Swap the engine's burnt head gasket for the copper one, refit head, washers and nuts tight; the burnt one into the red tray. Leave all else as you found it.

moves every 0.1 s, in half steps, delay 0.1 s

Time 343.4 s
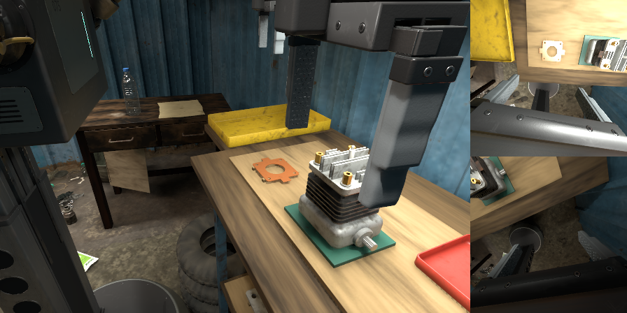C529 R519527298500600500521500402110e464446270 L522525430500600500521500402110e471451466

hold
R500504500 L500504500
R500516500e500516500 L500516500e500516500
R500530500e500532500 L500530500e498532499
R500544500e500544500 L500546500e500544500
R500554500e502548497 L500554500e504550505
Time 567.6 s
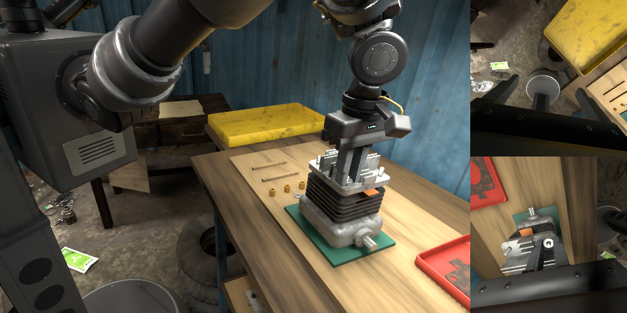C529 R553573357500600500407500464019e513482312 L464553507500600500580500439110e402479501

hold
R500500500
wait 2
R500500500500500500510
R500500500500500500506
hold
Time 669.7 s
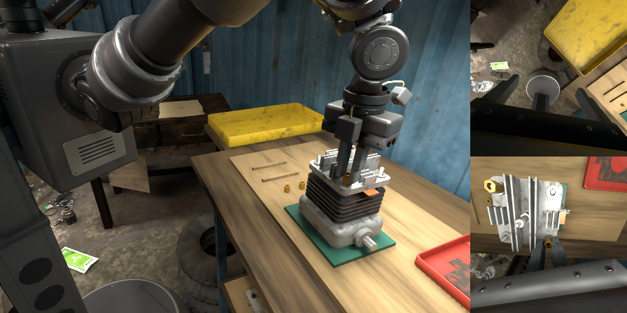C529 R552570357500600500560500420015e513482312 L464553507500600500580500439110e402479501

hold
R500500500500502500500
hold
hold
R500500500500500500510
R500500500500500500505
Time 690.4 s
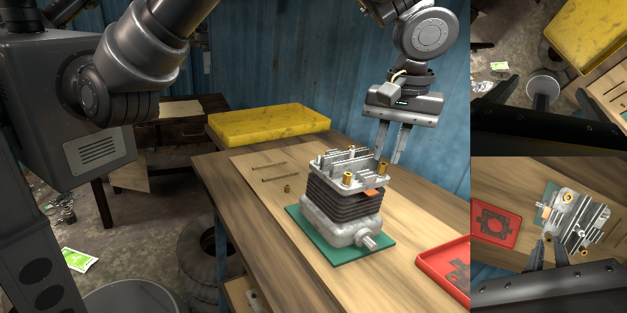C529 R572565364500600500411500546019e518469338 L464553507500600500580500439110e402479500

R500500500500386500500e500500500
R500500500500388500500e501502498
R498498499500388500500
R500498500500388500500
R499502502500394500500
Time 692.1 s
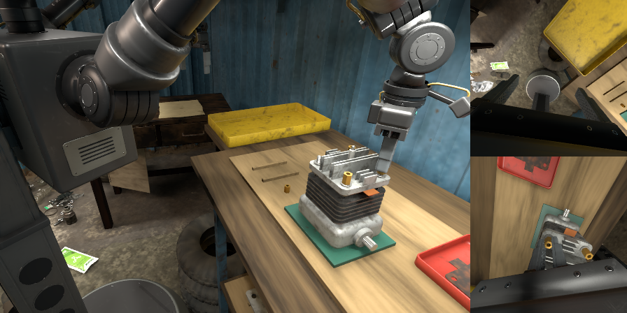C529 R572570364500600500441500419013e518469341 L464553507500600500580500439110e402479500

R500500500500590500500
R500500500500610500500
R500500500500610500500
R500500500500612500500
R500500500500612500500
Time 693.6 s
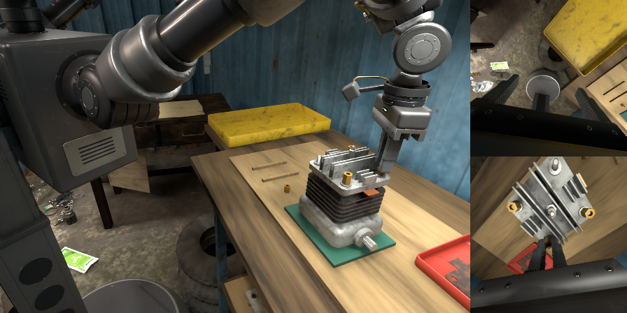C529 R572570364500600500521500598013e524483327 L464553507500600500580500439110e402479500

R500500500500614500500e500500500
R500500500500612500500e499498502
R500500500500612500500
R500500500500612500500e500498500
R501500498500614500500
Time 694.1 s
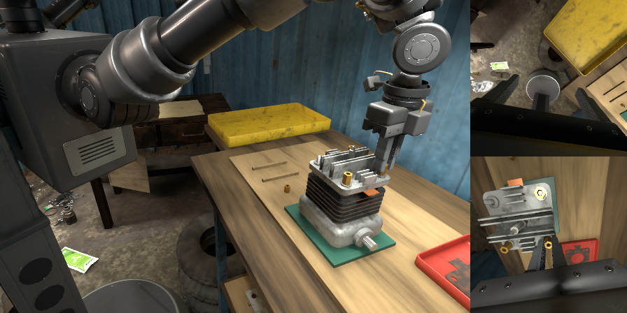C529 R572570364500600500594500535013e525485326 L464553507500600500580500439110e402479500

R500500500500614500500e498494503
R500500500500614500500
R500500500500612500500e499498502
R500500500500612500500e499498502
R500500500500606500510e499498502
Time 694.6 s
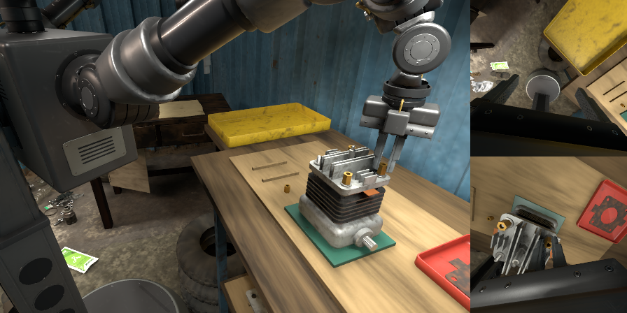C529 R572570364500600500580500439013e525485326 L464553507500600500580500439110e402479501

R500500500500568500506
R500500500500528500500
hold
R498496499
R498480499
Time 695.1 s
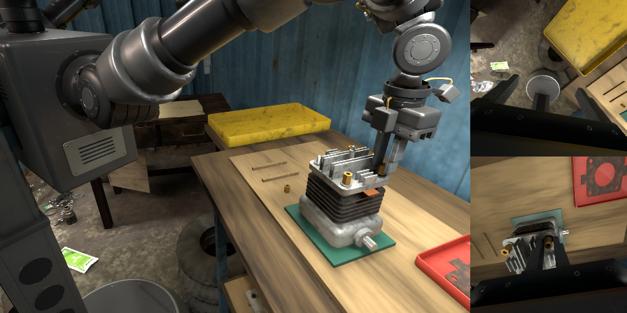C529 R572570364500600500539500408019e525485327 L464553507500600500580500439110e402479500

R500466500500492500500
R499472502500454500500
R499488502500414500500e488472516
R500498500500392500500
R500500500500386500500
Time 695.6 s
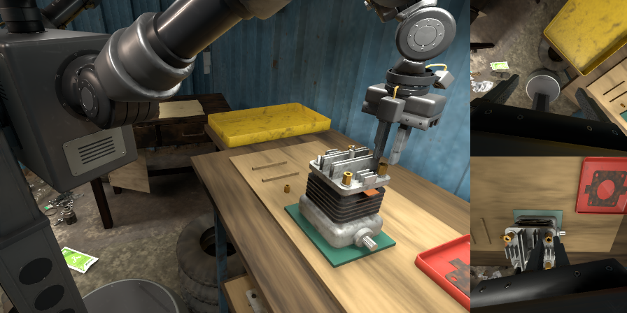C529 R572565364500600500565500424019e522480329 L464553507500600500580500439110e402479500

R500500500500386500500
R498500499500390500500
R498498499500390500500
R500498500500386500500
R500498500500386500500e488474523
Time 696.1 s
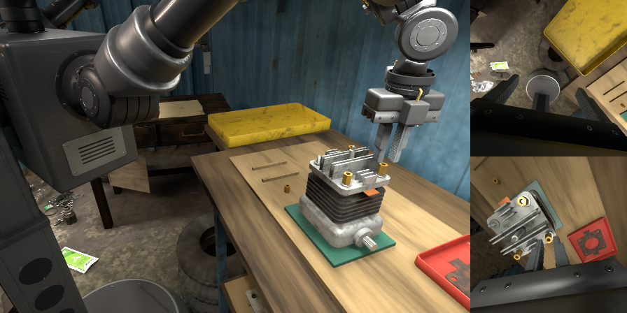C529 R572565364500600500599500514019e520474333 L464553507500600500580500439110e402479501

R500500500500386500500
R500500500501386498500
R500500500501388498500e494492506
R498498499500388500500e496496502
R500498500500388500500e500500500
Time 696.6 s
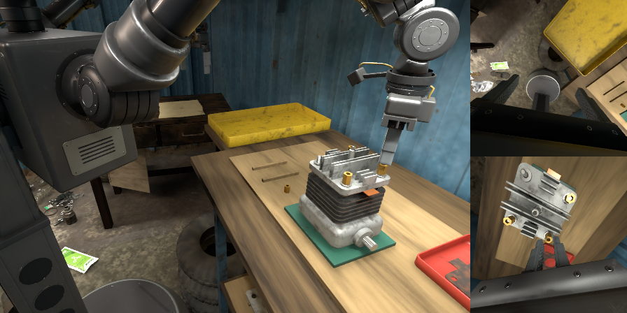C529 R572565364500600500540500592019e518469337 L464553507500600500580500439110e402479501

R500500500500386500500e499502497
R499500502500388500500e498500499
R499500502500386500500e500500500
R500498500500388500500e499498502
R500500500500388500500e499502497
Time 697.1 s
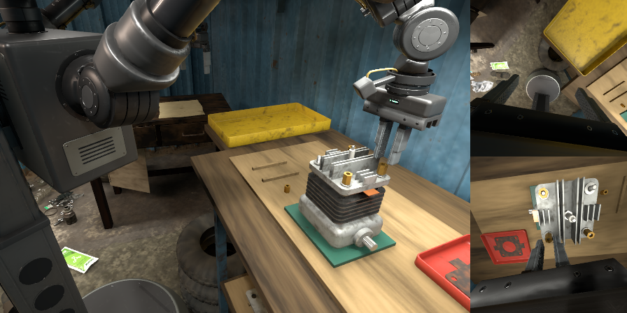C529 R572565364500600500444500583019e518469338 L464553507500600500580500439110e402479500

R500500500500388500500
R500500500500388500500e500500500
R498498499500386500500e499500497
R498500499500388500500e502502494
R500500500500388500500
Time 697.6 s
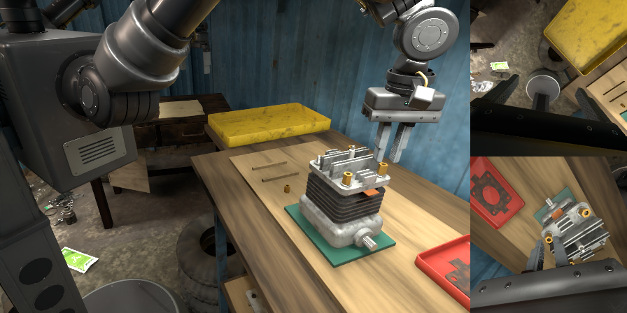C529 R572565364500600500400500497019e517469338 L464553507500600500580500439110e402479500

R500500500500388500500
R497502501500394500500
R497518501500434500500
R500532500500474500500
R501528498
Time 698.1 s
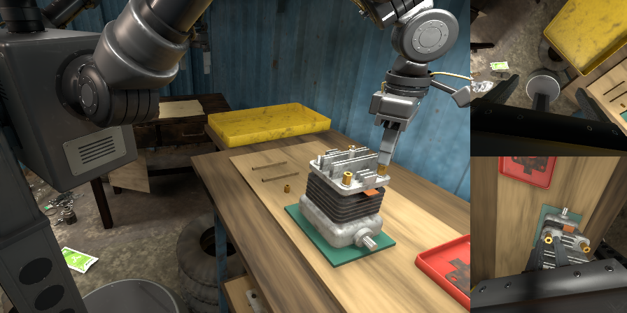C529 R572566364500600500439500421019e517467341 L464553507500600500580500439110e402479501

hold
hold
R497496501500500500481
hold
hold
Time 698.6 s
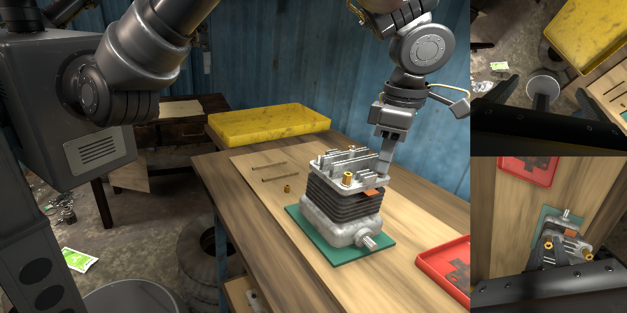C529 R572570364500600500441500420015e518469341 L464553507500600500580500439110e402479501

hold
hold
R500500500
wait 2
R500500500500544500500
R500500500500590500500
R500500500500612500500
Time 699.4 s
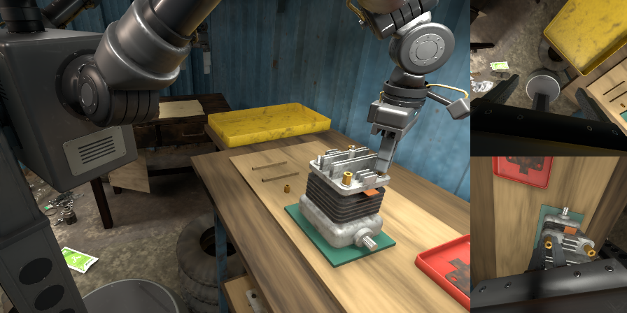C529 R572570364500600500426500433013e518469340 L464553507500600500580500439110e402479501

R501500498500612500500
R500500500500612500500
R500500500500614500500
R500500500500612500500
R500500500500612500500
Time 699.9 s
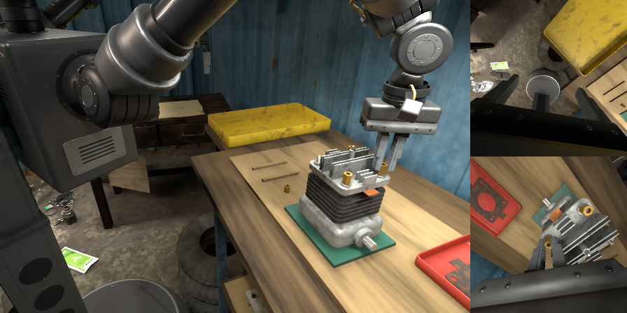C529 R572570364500600500404500527013e521474334 L464553507500600500580500439110e402479501

R500500500500614500500
R500500500500612500500
R500500500500612500500
R500500500500612500500
R500500500500612500500
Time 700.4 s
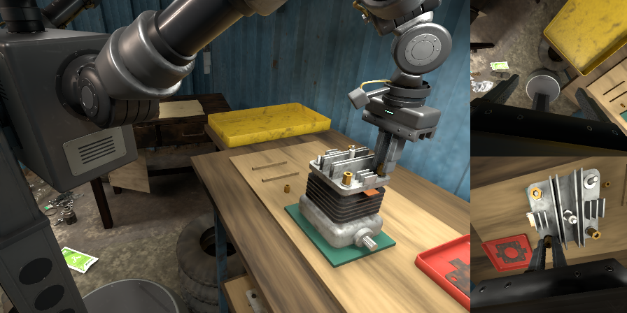C529 R572570364500600500471500596013e523480330 L464553507500600500580500439110e402479501

R500500500500614500500
R500500500500612500500e506516490
R500500500500612500500e503508495
R500500500500614500500e501504498
R500500500500612500500e497498501
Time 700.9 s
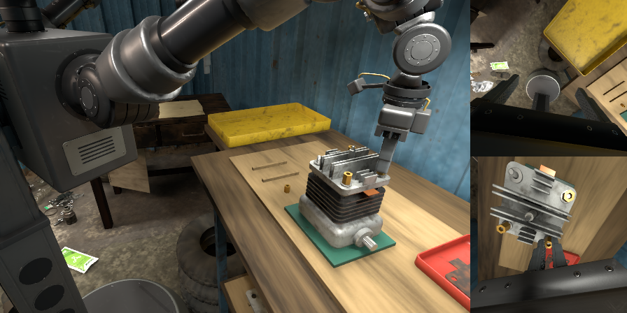C529 R572570364500600500566500575013e525484327 L464553507500600500580500439110e402479501

R500500500500612500500
R500500500500612500500e499496502
R500500500500614500500
R500500500500614500500e498494503
R500500500500612500500
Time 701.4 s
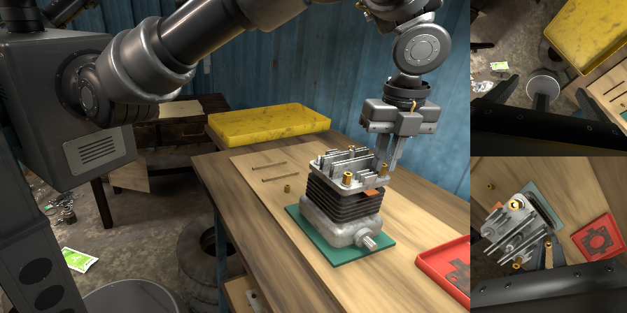C529 R572570364500600500599500484013e525485327 L464553507500600500580500439110e402479501

R500500500500612500500e499498502
R500500500500612500500e499498502
R500500500500606500510
R500500500500568500506
hold
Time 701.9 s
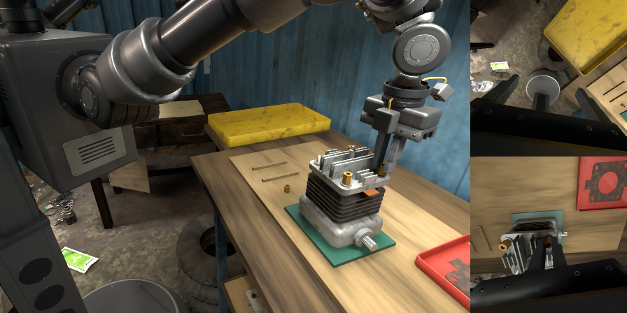C529 R572570364500600500544500410020e525485326 L464553507500600500580500439110e402479500

hold
R499496502
R500480500e489476510
R500464500500492500500e481458519
R500470500500456500500e480460520
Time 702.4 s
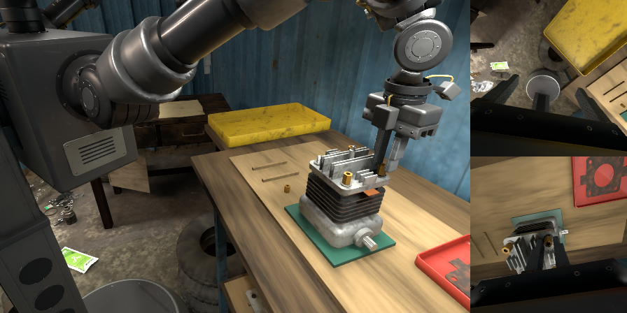C529 R572568364500600500540500409019e524484327 L464553507500600500580500439110e402479500

R497486501500414500500e490478512
R498498499500392500500
R500500500500388500500
R500502500500388500500
R499500502500386500500
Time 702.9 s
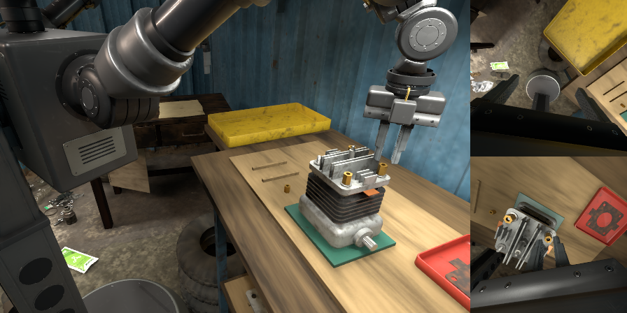C529 R572565364500600500594500465019e521477330 L464553507500600500580500439110e402479501

R499498502500388500500
R500498500500388500500
R500500500500388500500
R498500499500388500500
R500500500501386498500
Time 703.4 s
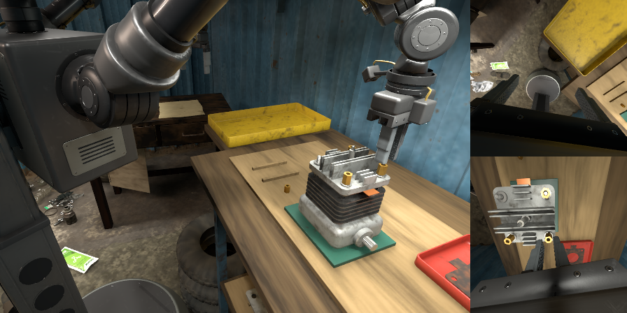C529 R572565364500600500579500561019e519472335 L464553507500600500580500439110e402479501

R500498500501388498500
R498498499500388500500e497496505
R498498499500388500500e500504496
R500500500500386500500e502504497
R500500500500386500500e502502497
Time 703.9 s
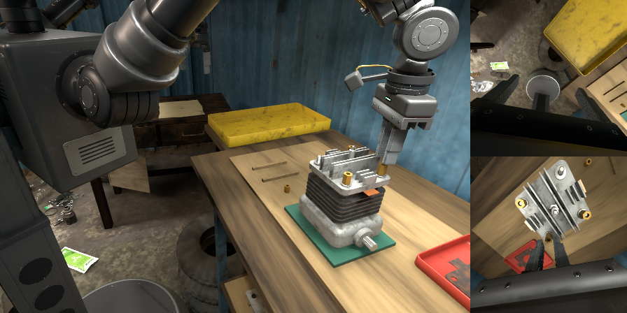C529 R572565364500600500492500600019e517470338 L464553507500600500580500439110e402479500

R500500500500386500500
R500500500500388500500e500500500
R500498500500388500500e500500500
R500500500500388500500e500502496
R500500500500388500500e499498502
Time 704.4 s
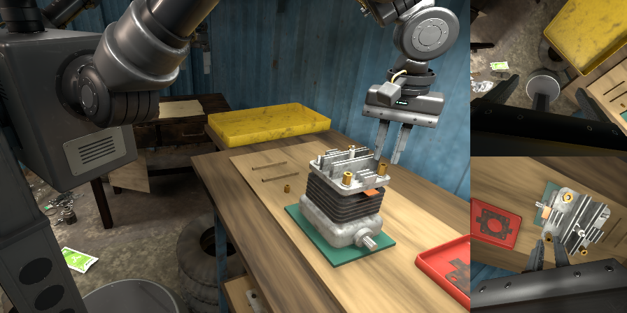C529 R572565364500600500411500546019e518469338 L464553507500600500580500439110e402479501

R499500502500388500500e500500500
R499498502500386500500e499502497
R500498500500386500500
R498500499500388500500e495490511
R498504499500394500500
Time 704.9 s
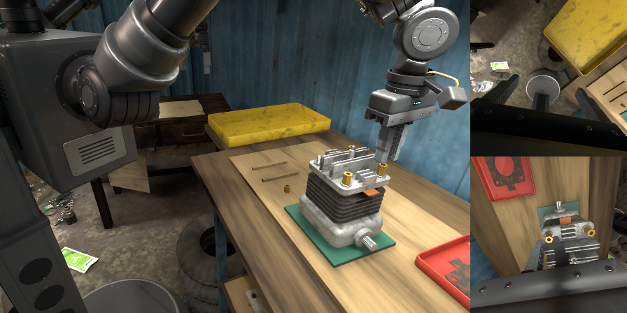C529 R572565364500600500414500449019e517469338 L464553507500600500580500439110e402479500

R499520502500432500500
R500534500
R500528500500496500500
hold
hold
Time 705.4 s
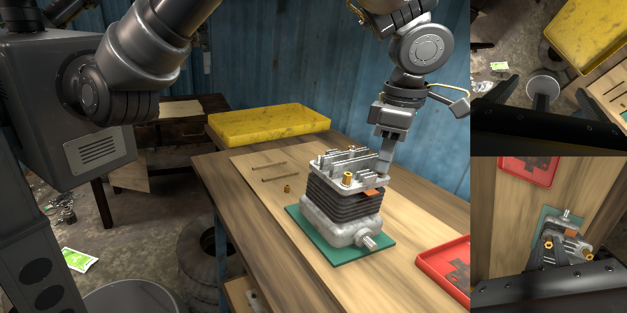C529 R572570364500600500441500419019e519469340 L464553507500600500580500439110e402479501

R497498501500500500481
hold
hold
hold
hold
hold
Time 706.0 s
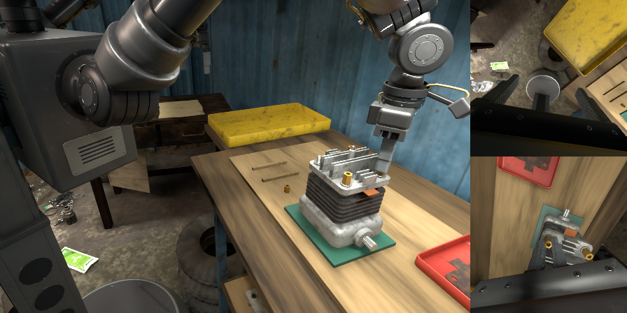C529 R572570364500600500441500419013e519470340 L464553507500600500580500439110e402479501

R501500498500544500500
R501500498500588500500
R501500498500608500500
R501500498500608500500
R501500498500610500500
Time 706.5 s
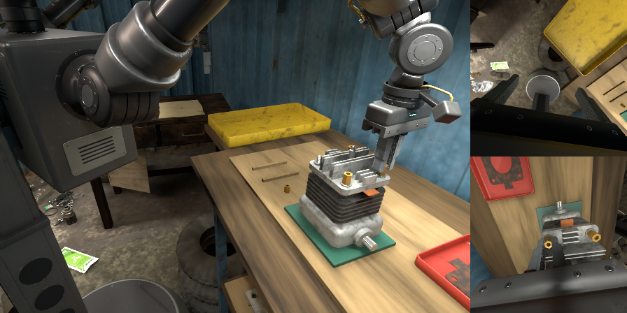C529 R572570364500600500406500466013e520472337 L464553507500600500580500439110e402479501

R501500498500610500500
R500500500500610500500
R500500500500608500500
R500500500500610500500
R500500500500610500500
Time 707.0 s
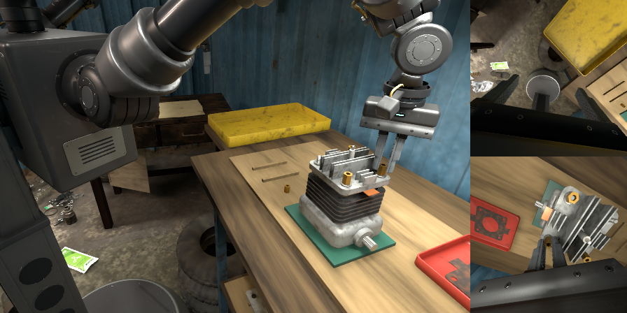C529 R572570364500600500419500559013e522477332 L464553507500600500580500439110e402479501

R500500500500610500500
R498500499500608500500
R498500499500610500500
R498500499500610500500
R500500500500612500500e503510495
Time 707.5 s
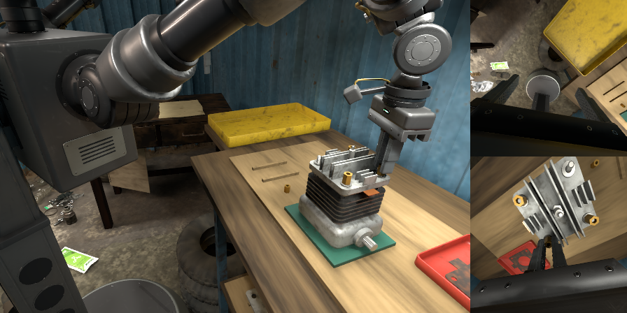C529 R572570364500600500504500600013e524483328 L464553507500600500580500439110e402479501

R500500500500610500500
R500500500500610500500e500500500
R500500500500610500500e499496502
R500500500500610500500
R500500500500610500500e499498502
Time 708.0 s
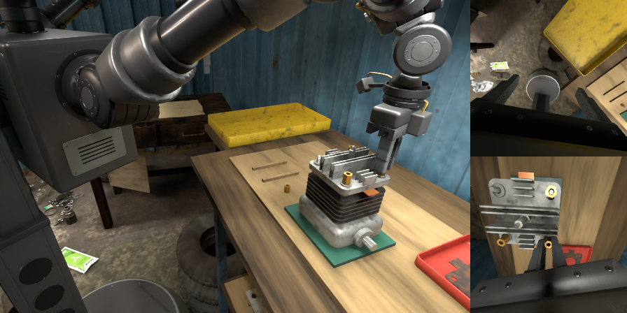C529 R572570364500600500585500552013e525484327 L464553507500600500580500439110e402479500

R500500500500608500500
R500500500500610500500e500496504
R500500500500610500500
R500500500500612500500e500496504
R500500500500610500500e500496504
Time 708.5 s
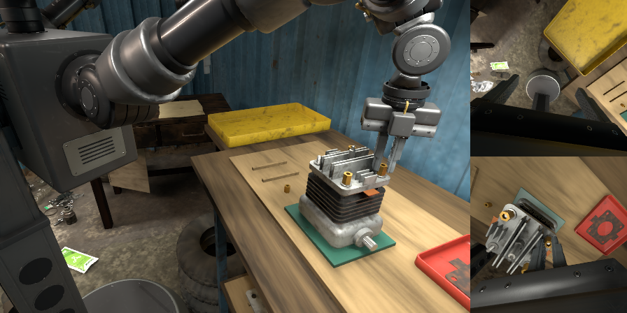C529 R572570364500600500591500459013e525485326 L464553507500600500580500439110e402479500

R500500500500604500500
R500500500500568500500
hold
R500500500500506500500
hold
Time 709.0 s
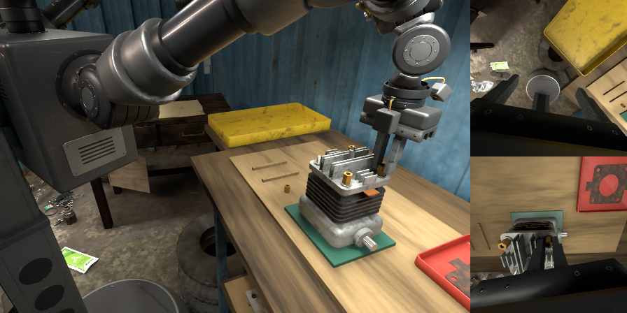C529 R572570364500600500553500415015e525485326 L464553507500600500580500439110e402479500

hold
R500500500500502500510
R500500500500502500505
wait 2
R498488503e494486506
R498466503e483464515 L496500502
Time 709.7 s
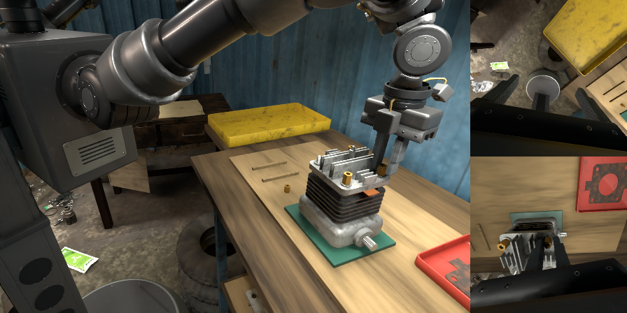C529 R572570364500600500552500415020e525486326 L464553507500600500579500439110e402479500

R494460513500492500500e481456523 L497500501
R487472527500476500500
R474486555502454501506 L500500500
R454490587503432502500 L495500504
R442498591500418500506
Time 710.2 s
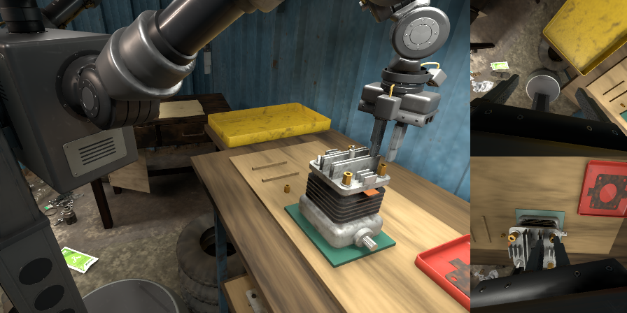C529 R571565369500600500565500424020e522478332 L465553506500600500579500439110e402479501

R435500584500414500500
R428502573502412501500 L504500498
R423502565502412501500
R419508564502406501500
R417518563502400501500e506498528
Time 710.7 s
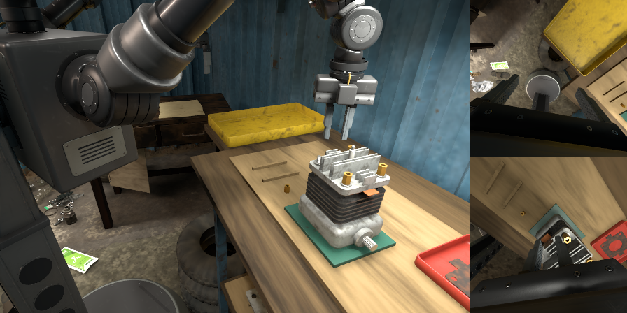C529 R554565390501600500599499490026e521471341 L464553507500600500580500439110e402479500

R430536555500398500500e518512531
R447560542500396500500
R464580527501396503500
R479596515501398503500
R490604508502404501500
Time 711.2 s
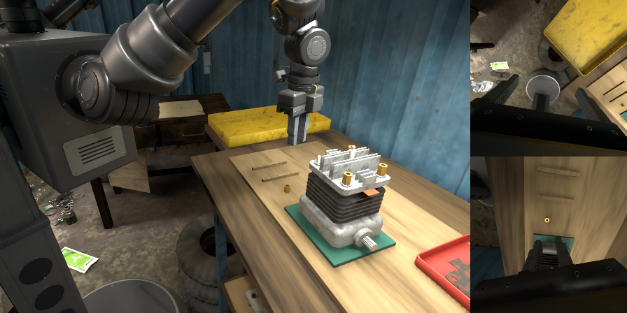C529 R538576403500600499569500572026e525473351 L464553507500600500580500439110e402479500

R496604502502410501500
R500590500500424500500
R500570500501442498500
R500544500501464498500
R500518500503484499500
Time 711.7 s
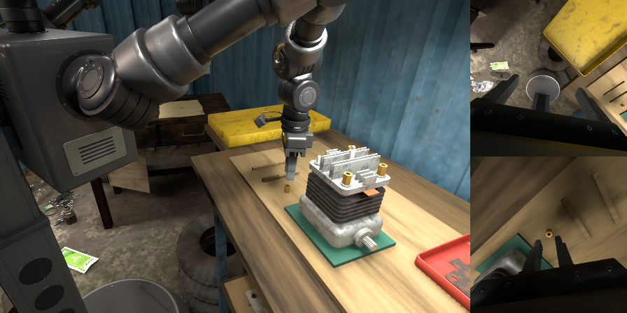C529 R537600404500600499503501600026e535486360 L464553507500600500580500439110e402479500

hold
R498500499500500500500
hold
R500500500
R500500500
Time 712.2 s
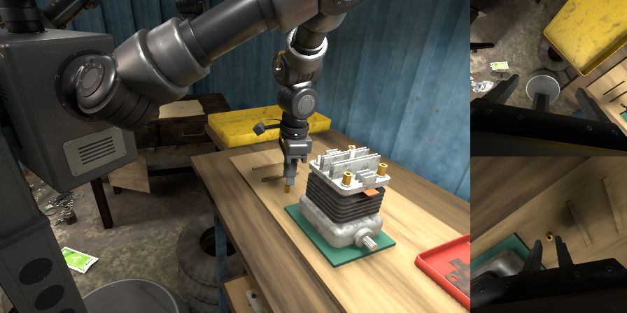C529 R536603403500600500496500600026e536488361 L464553507500600500580500439110e402479500

R500512500
R500526500
R500532500500498500500
R500530500 L500500500
R499520502
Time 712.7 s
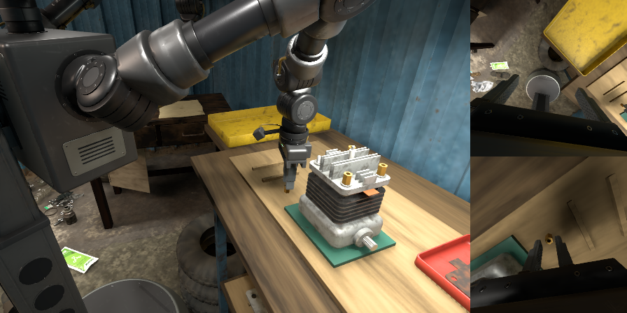C529 R537607404500600500495500600026e537491363 L464553507500600500580500439110e402479500

hold
hold
R498498499500500500474
hold
hold
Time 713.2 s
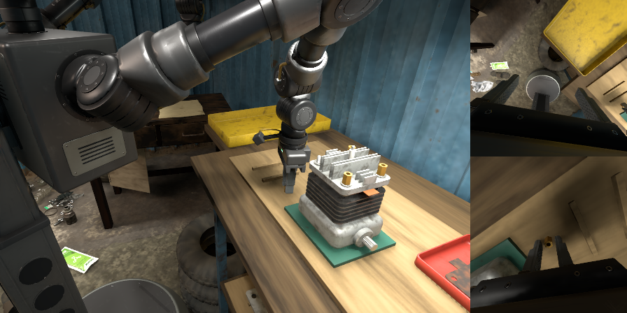C529 R536610404500600500495500600026e538492364 L464553507500600500580500439110e402479500

R500500500
hold
hold
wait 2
R500478500500486500500
R500452500500468500500
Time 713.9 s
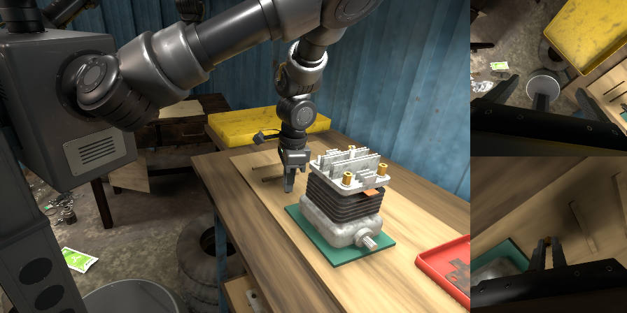C529 R536610404500600500495500600013e538492364 L464553507500600500580500439110e402479500

R500424500500436500500
R498408499500406500500
R498400499500388500500e462444459
R498400499500384500500e465456454
R502402497500382500500e462456459
